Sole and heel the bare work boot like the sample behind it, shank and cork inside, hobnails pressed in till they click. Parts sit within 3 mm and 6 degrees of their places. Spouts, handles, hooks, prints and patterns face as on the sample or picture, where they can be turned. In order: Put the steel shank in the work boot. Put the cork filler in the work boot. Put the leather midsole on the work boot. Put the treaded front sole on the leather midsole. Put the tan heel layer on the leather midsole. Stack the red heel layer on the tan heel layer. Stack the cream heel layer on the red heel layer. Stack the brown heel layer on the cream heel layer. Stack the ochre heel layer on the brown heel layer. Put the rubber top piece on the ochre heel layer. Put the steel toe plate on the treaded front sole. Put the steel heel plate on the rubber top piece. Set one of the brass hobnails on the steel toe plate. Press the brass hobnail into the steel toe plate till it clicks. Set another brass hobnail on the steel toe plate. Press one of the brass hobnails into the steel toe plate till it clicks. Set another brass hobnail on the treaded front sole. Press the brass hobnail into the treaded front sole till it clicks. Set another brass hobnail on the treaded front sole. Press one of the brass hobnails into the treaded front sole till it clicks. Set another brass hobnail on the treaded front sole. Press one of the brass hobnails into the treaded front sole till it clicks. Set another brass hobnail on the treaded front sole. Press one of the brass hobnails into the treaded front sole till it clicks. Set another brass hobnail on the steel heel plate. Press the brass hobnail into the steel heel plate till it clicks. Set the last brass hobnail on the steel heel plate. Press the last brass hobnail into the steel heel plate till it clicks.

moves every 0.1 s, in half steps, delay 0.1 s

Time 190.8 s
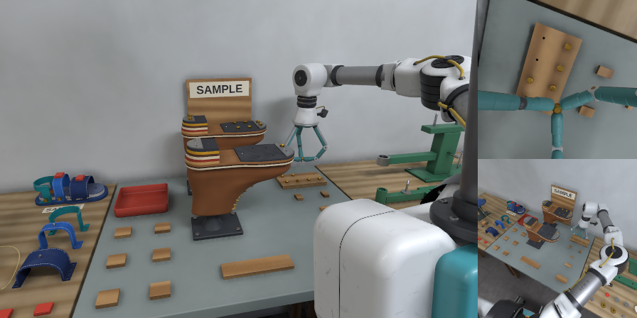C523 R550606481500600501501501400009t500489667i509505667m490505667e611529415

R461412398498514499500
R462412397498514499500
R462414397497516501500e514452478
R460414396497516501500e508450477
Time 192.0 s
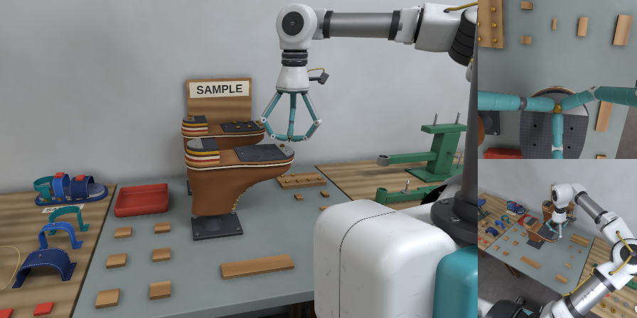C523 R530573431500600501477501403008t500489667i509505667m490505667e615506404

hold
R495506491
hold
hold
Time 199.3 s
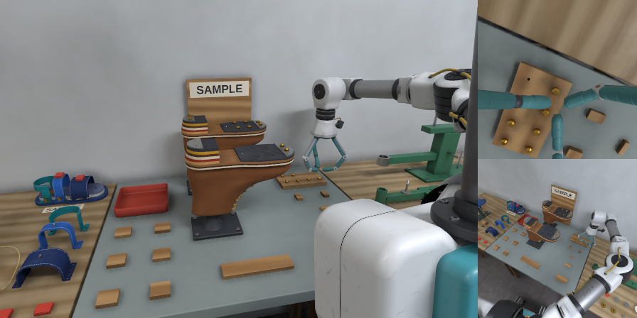C523 R568620488500600500509500400019t500484667i514508668m486508668e619537414

hold
hold
R499498497500500500500
hold
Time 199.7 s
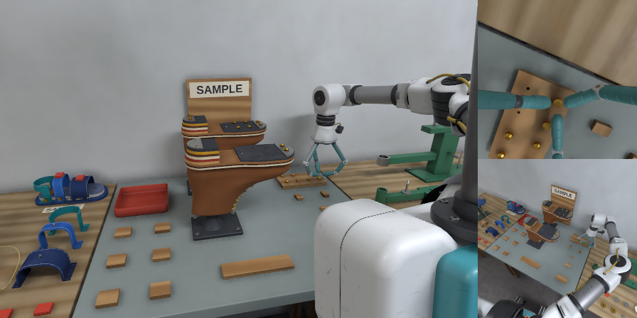C523 R569624489500600500510500400019t500484667i514508668m486508668e619539415

hold
hold
R498510495
R498520495
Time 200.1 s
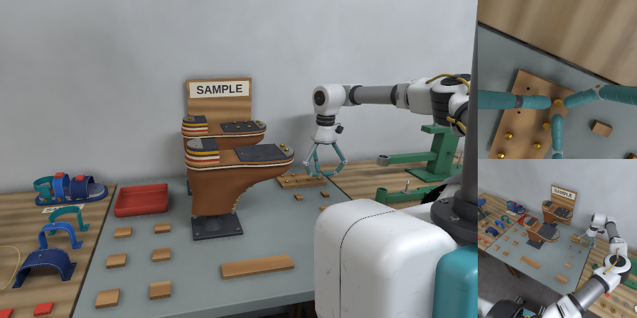C523 R569624489500600500510500400019t500484667i514508668m486508668e619539415

R498524495
R499518497
R499510497
hold
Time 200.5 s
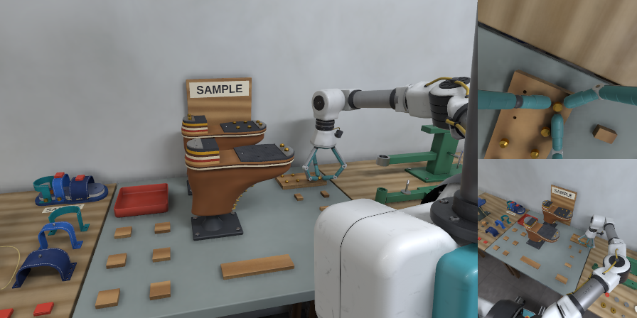C523 R569628489500600500510500400019t500484667i514508668m486508668e619541415

hold
hold
Rt500505501i496497500m505497500
hold
Rt500505500i495497500m505497500
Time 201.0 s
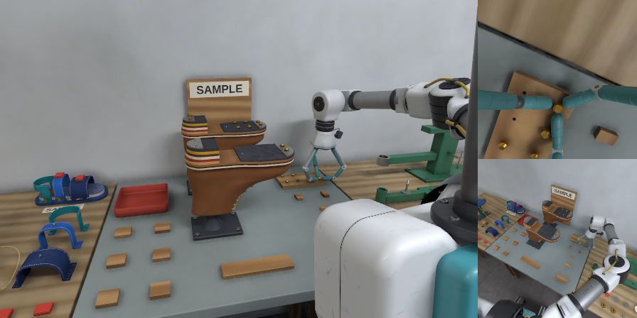C523 R569628489500600500510500400013t500487668i511506668m489506668e619541415

Rt500505500i495498500m501500500
Rt500502498i497499498m503498498
Rm504498497
Ri498498497
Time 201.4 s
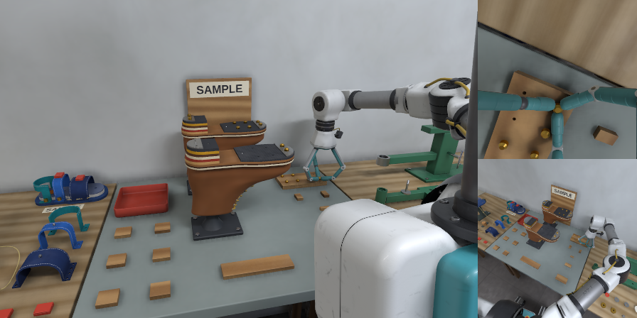C523 R569628489500600500510500400008t500490667i509506668m490506668e619541415

R499498497
Rm503498499
hold
hold
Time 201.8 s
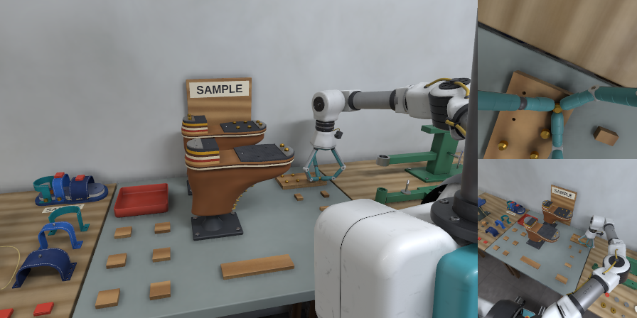C523 R569629489500600500510500400008t500489667i510505667m491505667e619541415

R499490497e493496501
R499482497
R497472497
R494464493
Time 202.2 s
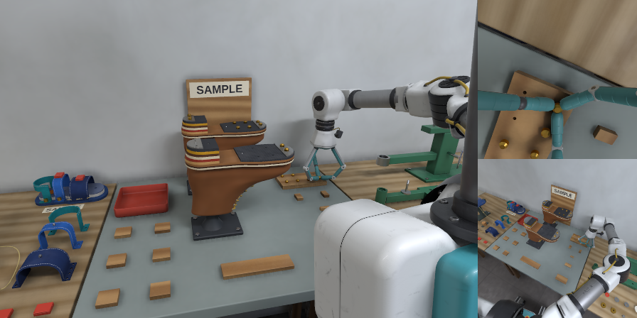C523 R569627489500600500510500400008t500489667i510505667m491505668e619540415

R487454484
R476444475
R460432461
R448422449
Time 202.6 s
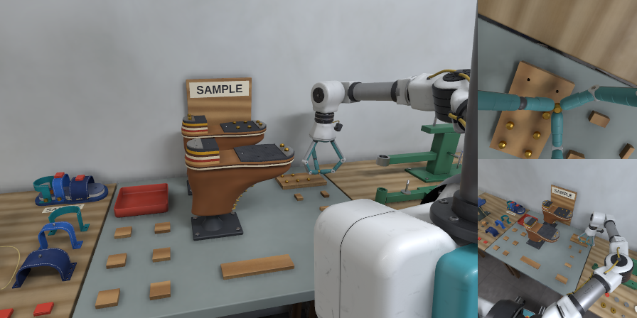C523 R566620487500600500510500400008t500489667i510505667m491505668e619536414

R435414439
R429410433
R424410428
R422412428
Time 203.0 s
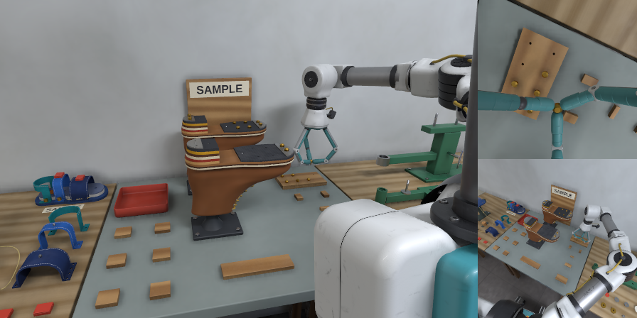C523 R556606477500600501510501400008t500489667i510505667m491505668e619529412

R422412428e473452493
R423412426
R423412426
R420416422
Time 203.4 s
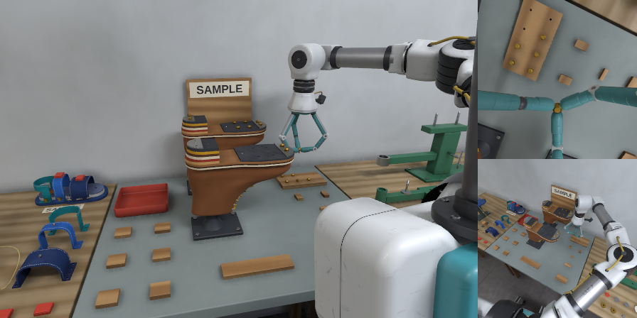C523 R543592465500600501510501400008t500489667i510505667m491505668e615520411

R419420424
R419422420t500501500i498499499m504498497
R421430416
R423446415e456468492
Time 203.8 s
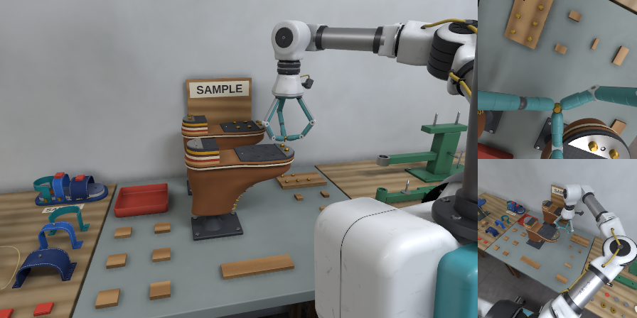C523 R530578452500600501510500400008t500489667i510505667m491505667e609513409

R431468423e462474492
R443488434
R461504453m503499498
R476514470
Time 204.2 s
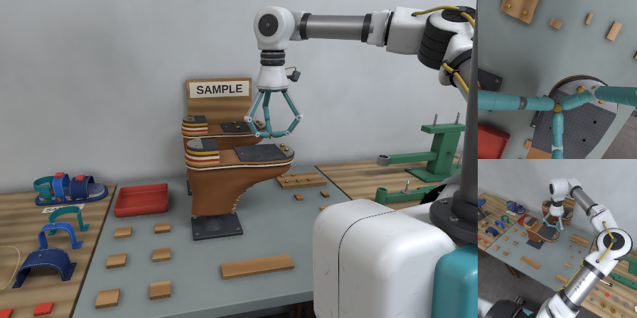C523 R519573440500600501510500400008t500489667i510505667m491505667e602507408

R489514485
hold
hold
hold
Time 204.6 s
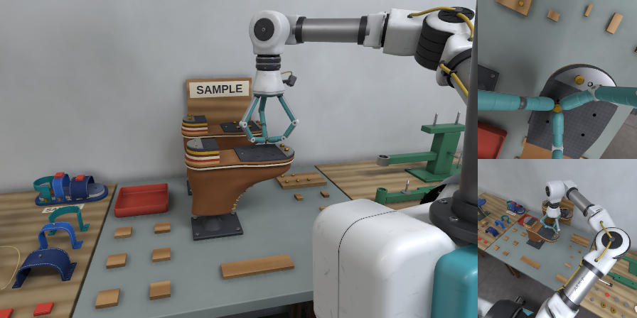C523 R517576437500600500510500400009t500489667i510505667m491505667e601508408

R499502497
R500508500500498500500
R500512500t500502499m502498499
R500512500
R499508497500500500500
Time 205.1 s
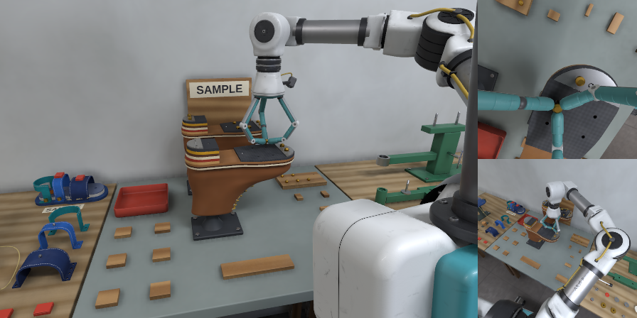C523 R517577438500600500511500401009t500489667i510505667m491505667e601508408

R499506497
R499506497
R499506497
hold
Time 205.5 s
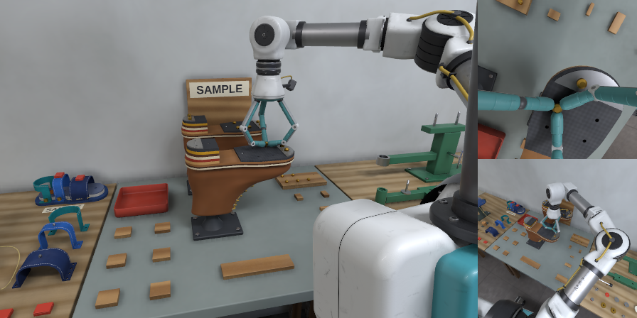C523 R517579438500600500511500401009t500489667i510505667m491505667e601509409

hold
hold
Rm502499499
Rt500501500i499500500m501500500
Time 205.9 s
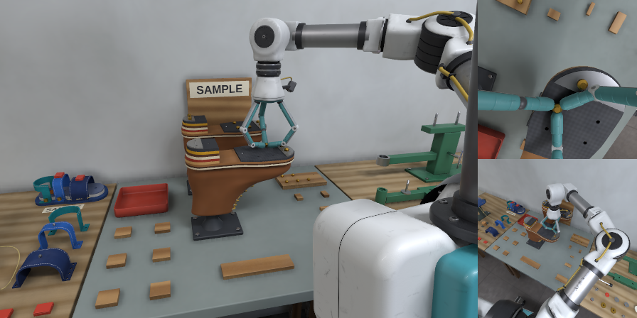C523 R517579438500600500511500401009t500489667i510505667m491505667e601509409

Rt500499500i501500500m499500500
Rt500498500m499500500
Rt500497500i502501500m498501500
Rt500497500i503501500
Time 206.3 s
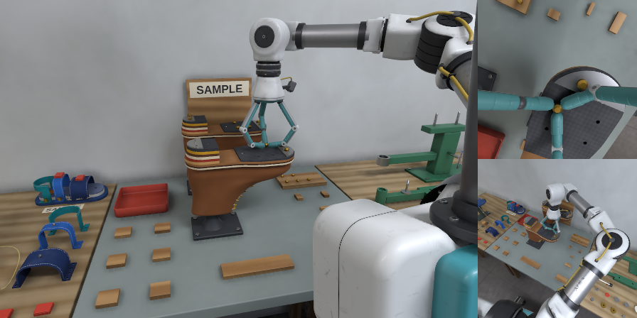C523 R517579438500600500511500401011t500488667i511505667m489505668e601509409

Ri502501500m498501500
Ri501501500m498501500
Rm499501500
R499488497
R499480497t500503500i497499500m503499500
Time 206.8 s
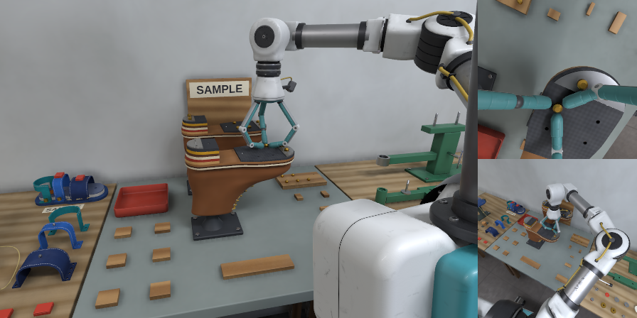C523 R517579438500600500511500401017t500485667i513507667m487507668e601509409

R499478497t500505500i496498500m505498500
Rt500505500i496498500m505498500
Rt500505500i496498500m504497500
Rt500505500i496498500m504497500
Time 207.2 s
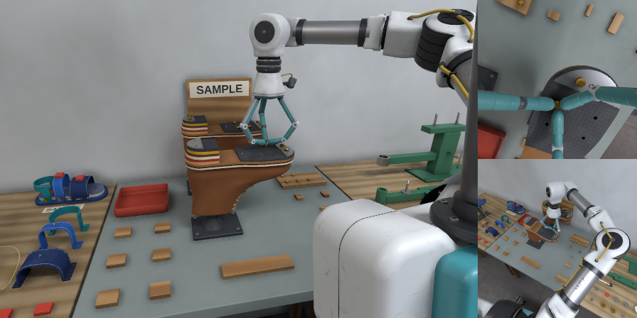C523 R517577438500600500511500401008t500490667i509505667m491505668e601508408

Rt500505500i496498500m504497500
R499500497t500504500i496498500m504498500
R499510497t500501499i498499499m502499498
R499522497t500503498i497498498m504498497
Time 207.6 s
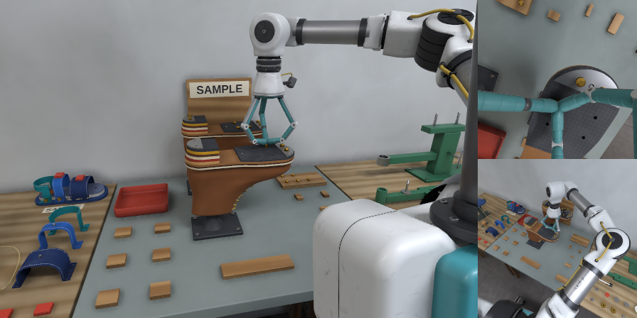C523 R517577438500600500511500401000t500495668i506504668m495503669e601508408

R499532497i496498498m504497497
R499538497t500505498i495497498m506496498
hold
R499534497
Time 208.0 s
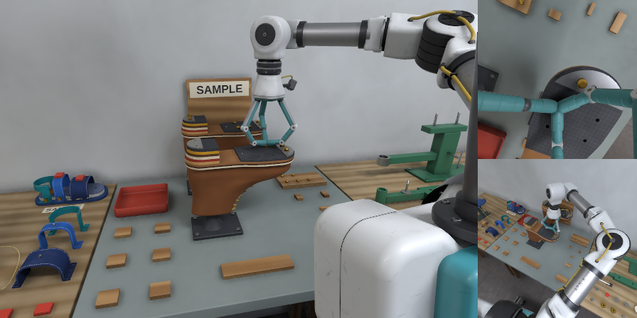C523 R516578438499600500510501401000t500494666i505503665m495503665e601509409

hold
hold
R500516496
R501500498m505497500
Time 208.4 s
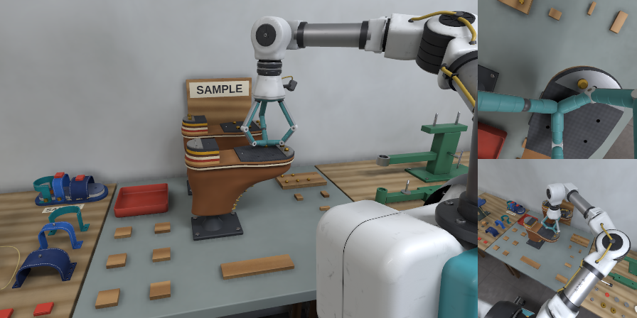C523 R516579438499600500510501401000t500495666i505503664m495503665e601510409

R504484506t500501500i499499501m502499501
R508474517t500494500i505503501m496503501
R519476541t500489501i509505501m491505501
R532490564e506506502
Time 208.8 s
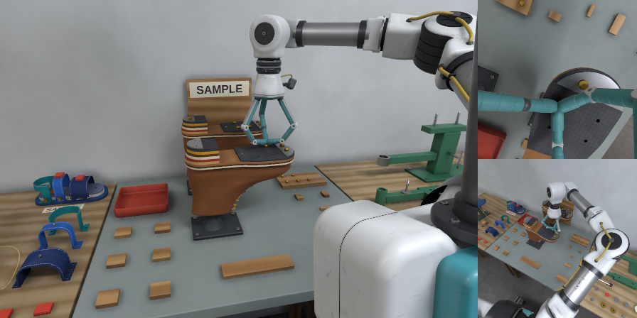C523 R517577439500600500511500401001t500493667i506504666m494503667e601509409

R543520588
R550548602
R554570603
R554580602
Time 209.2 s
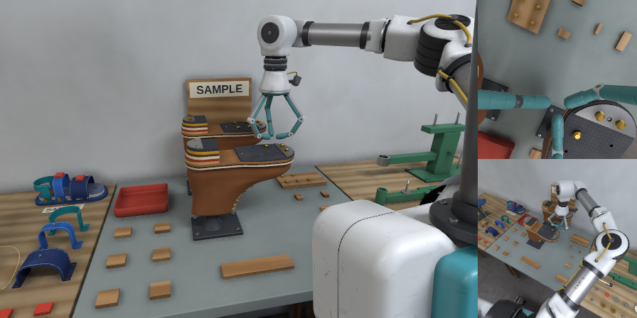C523 R523579453500600499511499401019t500484668i514508667m486508668e602512410

R554586597
R554588597
R553590595
R553592595
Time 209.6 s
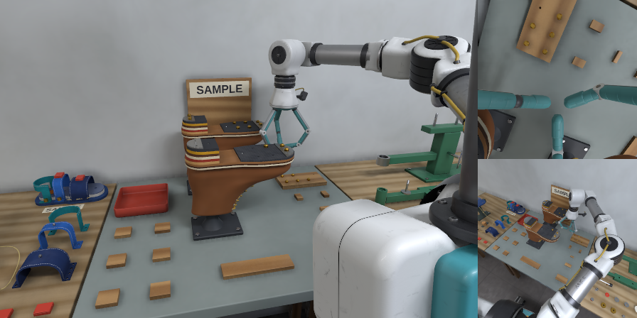C523 R532593470500600499511499401019t500484668i514508667m486508668e602521414

R552594592
R549594588
R543590577
R536584563
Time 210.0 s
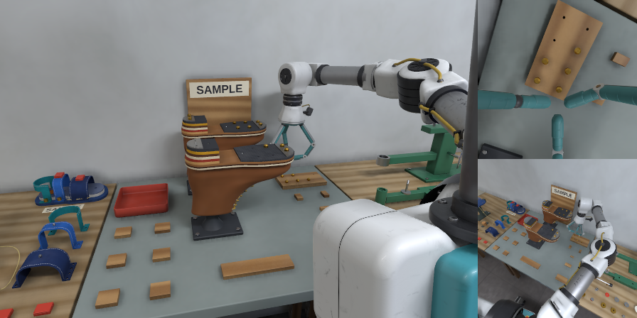C523 R542609486500600499510499401019t500484668i514508667m486508668e599533417

R524568541
R513552521
R504530506
hold
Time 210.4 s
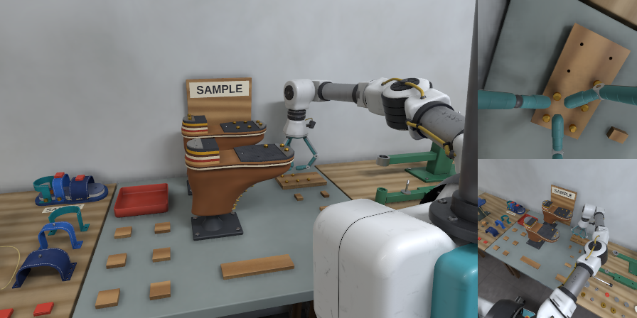C523 R546622495500600499511499401019t500484668i514508667m486508668e594542419

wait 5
R500496496
hold
hold
R500508496
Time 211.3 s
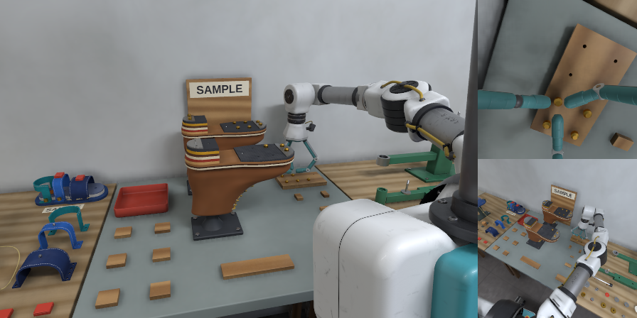C523 R547624496500600500511500401019t500484668i514508667m486508668e594543419

R500520496
R500524496
R500520496
R500510496
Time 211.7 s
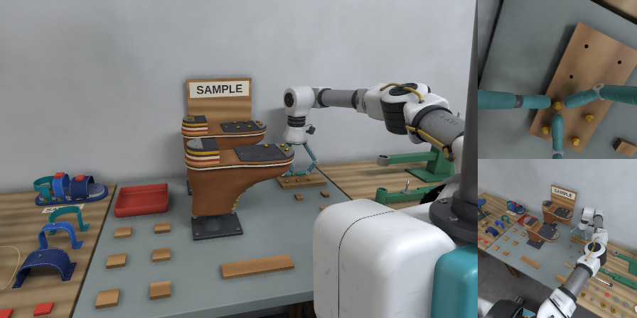C523 R547627496500600500511500401019t500484668i514508667m486508668e594544419

R500504496
hold
Rt500503500i498499500m502498500
Rt500505500i496498500m504497500
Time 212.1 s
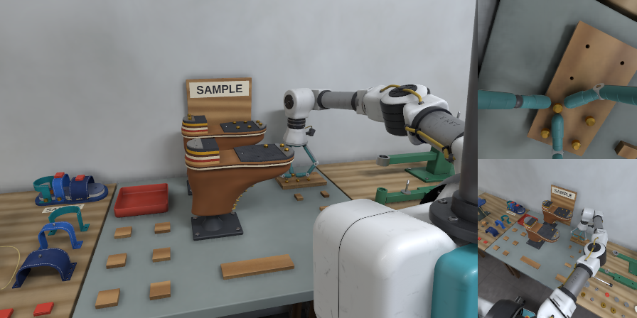C523 R547628496500600500511500401019t500484668i514508667m486508668e594545419

Rt500505500i496498500m504497500
R500498496t500505500i496498500m505498500
Rt500505500i496497500m505498500
Rt500502498i498498498m503499498
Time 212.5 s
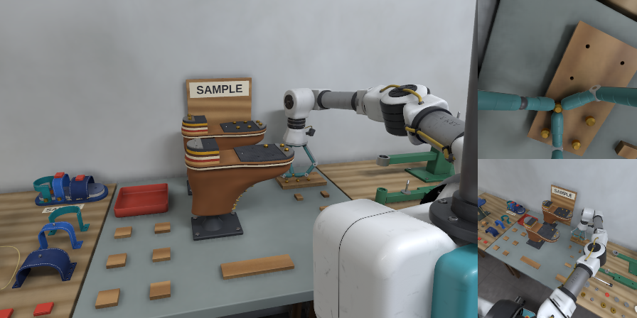C523 R547628496500600500511500401009t500490668i510506668m491506668e594545419

Ri497498497m503498497
hold
Rt500501499i498499499m502498498
hold
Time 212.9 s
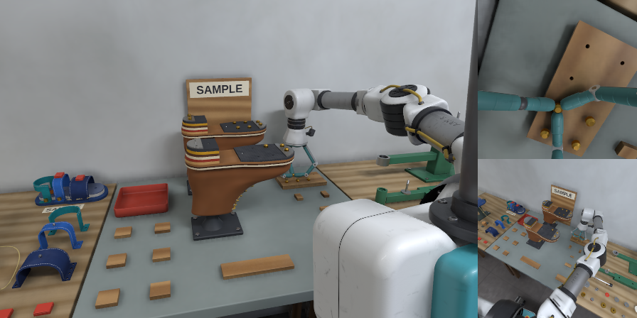C523 R547629495500600500511500401008t500490667i510506667m491505667e594545419

hold
R499490497
R500482496
R499470493
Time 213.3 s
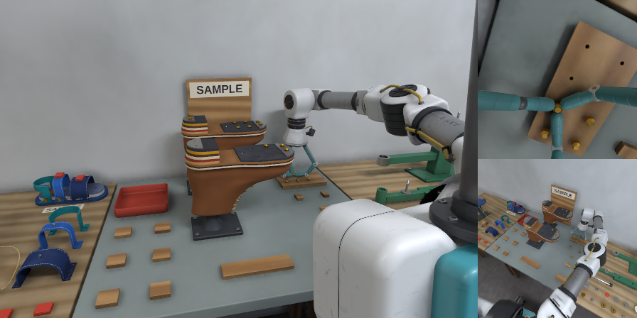C523 R547628496500600500511500401009t500490667i510506667m491505667e594545419

R497462488
R492450477
R486438466
R480422446e528446490
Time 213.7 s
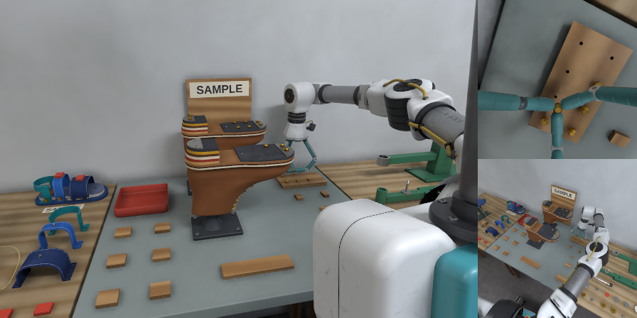C523 R546622494500600500510500401009t500490667i510506667m491505667e596542419

R473412430
R469404415
R466400407
R465400404
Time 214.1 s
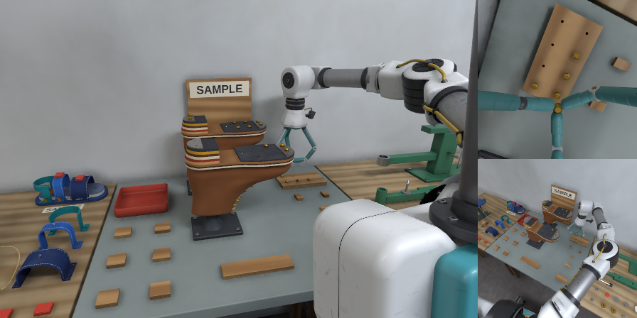C523 R542608483500600501511501401009t500490667i510506667m491505667e602531417

R464400402
R464402402498502499500
R463402399
R461406398e508448477
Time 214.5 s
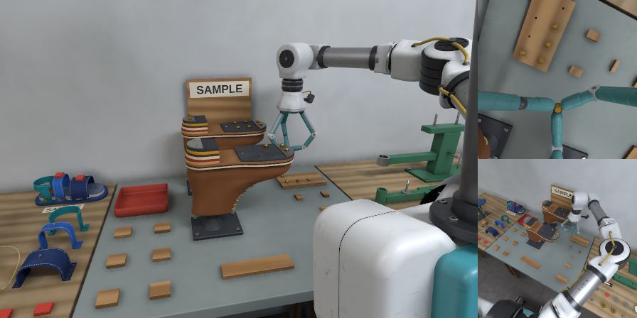C523 R536591467500600501510501401009t500490667i510506667m491505667e607521413

R461410394e504446476
R458420389
R456432383
R454452378
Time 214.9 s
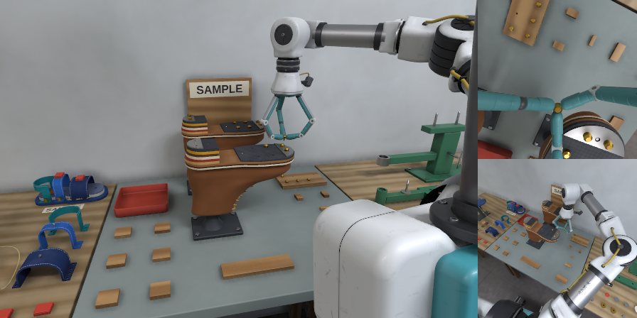C523 R529577449500600501510501400009t500490667i510506667m491505667e609511408

R454470378
R458488391
R465504409
R475514437
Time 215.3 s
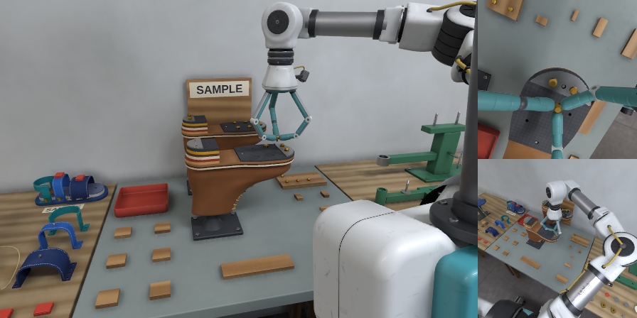C523 R522572430500600501510501400009t500490667i510506667m491505667e608506406

R487520460
R493514480
R498508490499498502500
hold
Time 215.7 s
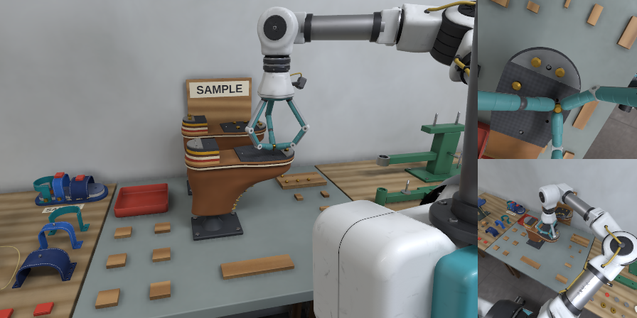C523 R520575423500600500510500400009t500490667i510506667m491505667e607505406

Rt500501500i497499498m502499499
hold
hold
hold
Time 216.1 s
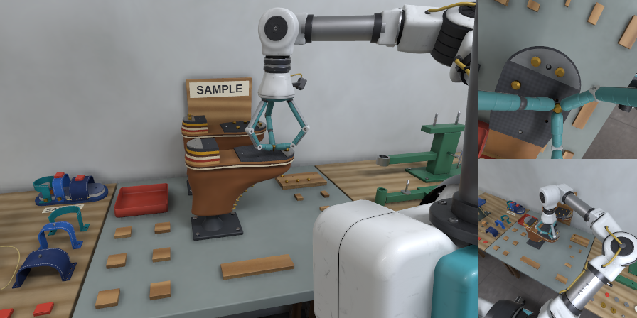C523 R520575423500600500511500401009t500489667i510506666m491505667e607506406

hold
R498498499
hold
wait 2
R499504497
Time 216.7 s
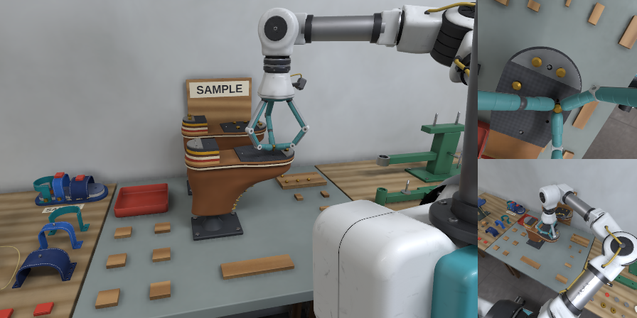C523 R520576423500600500511500401009t500489667i509506666m490505667e607506406

R499510497501500498500
R498514499
R497512497
R497510497
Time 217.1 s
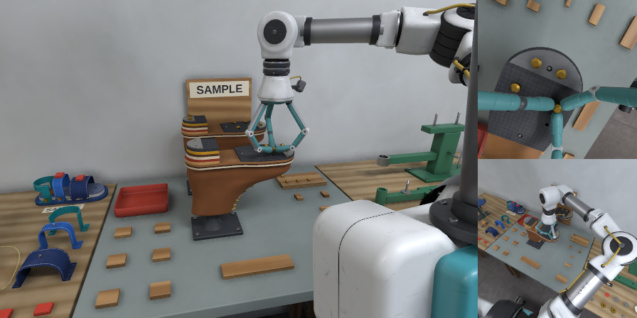C523 R520577424500600500511500401009t500489667i509506666m490505667e607506406

R499508497
R499506497
R499506497t500502499i498499500
hold
